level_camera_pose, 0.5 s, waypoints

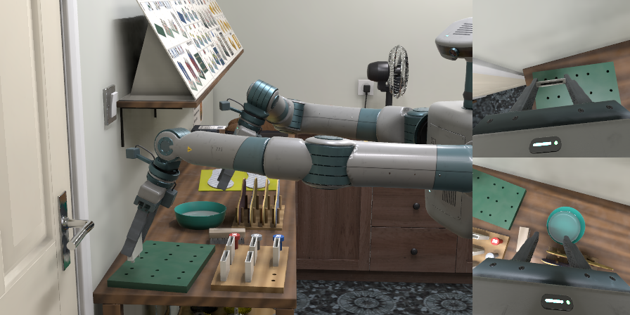R -40 498 1894, -42 91 -1, -2 0 100, 64. L -238 554 1552, -39 91 9, 20 -1 98, 68. Base. Camera 1446, 0 22 98, 100 1 0
R490625723458591499498500600064 L441639638461591509520499598068 B500500500

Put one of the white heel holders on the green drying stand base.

L437644638459591508520500598058
